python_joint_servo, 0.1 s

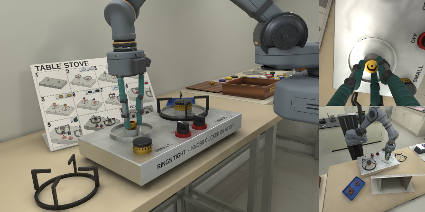R joints -45 8 36 98 -14 54 -121, 483 344 108, 0 0 -100, -61 -80 0, 31. Torso joints 800. Camera -94 811 356, 68 -69 -27, -72 -69 -5
arm.servo_j([-0.785, 0.145, 0.627, 1.704, -0.246, 0.946, -2.105])
arm.gripper.move(0.031)
torso.move(0.800)

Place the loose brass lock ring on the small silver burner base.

arm.servo_j([-0.827, 0.203, 0.631, 1.701, -0.245, 0.944, -1.772])
arm.gripper.move(0.000)
